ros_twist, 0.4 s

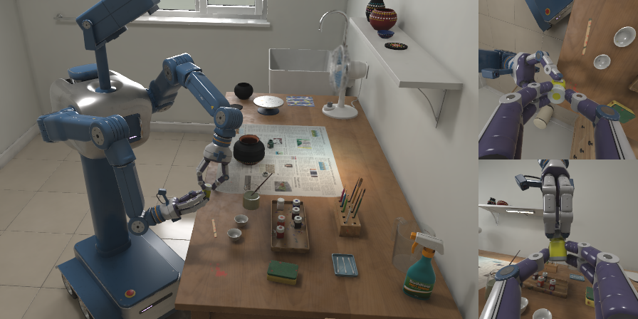R 635 38 209, 49 79 38, 79 -58 18, 19, tips 0 -19 145, 12 17 145, -12 17 146. L 641 60 246, -3 -33 -94, 51 80 -30, 16, tips 0 17 145, 12 -16 146, -12 -18 146. Camera 1598 -669 1028, -65 58 -50, 66 75 1

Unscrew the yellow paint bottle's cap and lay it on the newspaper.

right_twist: {linear: {x: 0.000, y: 0.000, z: 0.000}, angular: {x: 0.00, y: 0.00, z: 0.00}}
right_gripper: {position: 0.004}
right_thumb: {thumb_x: 0.000, thumb_y: 0.000, thumb_z: 0.000}
right_index: {index_x: 0.000, index_y: 0.000, index_z: 0.000}
right_middle: {middle_x: 0.000, middle_y: 0.000, middle_z: 0.000}
left_twist: {linear: {x: 0.000, y: 0.000, z: 0.001}, angular: {x: 0.06, y: 0.68, z: 1.91}}
left_gripper: {position: 0.002}
left_thumb: {thumb_x: 0.000, thumb_y: 0.000, thumb_z: 0.000}
left_index: {index_x: 0.000, index_y: 0.000, index_z: 0.000}
left_middle: {middle_x: 0.000, middle_y: 0.000, middle_z: 0.000}
